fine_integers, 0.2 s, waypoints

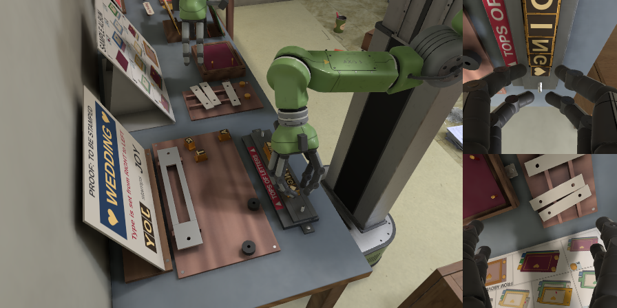R 460 -256 149, -1 0 -100, 42 91 0, 126, tips 18 -74 147, 18 74 147, -18 74 147, -18 -74 147. L 406 225 46, 6 44 -90, -99 14 0, 32, tips 18 25 147, 18 -23 147, -18 -14 144, -18 15 144. Base. Camera 727 585 633, -28 -63 -72, -92 40 1
46019,-25605,14910,-6764,-30618,40,12610,1842,-7384,14667,1842,7366,14673,-1842,7367,14673,-1842,-7366,14673,40588,22459,4563,-18154,20830,4303,3187,1802,2456,14721,1842,-2331,14678,-1842,-1437,14441,-1842,1493,14415,0,0,0

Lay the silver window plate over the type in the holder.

46048,-25624,14952,-6766,-30619,39,12610,1842,-7381,14668,1842,7362,14674,-1842,7362,14674,-1842,-7362,14674,41498,22037,6338,-18161,20827,4314,6041,1802,3830,14713,1842,-3860,14679,-1842,-3619,14695,-1842,3619,14669,20,7,0
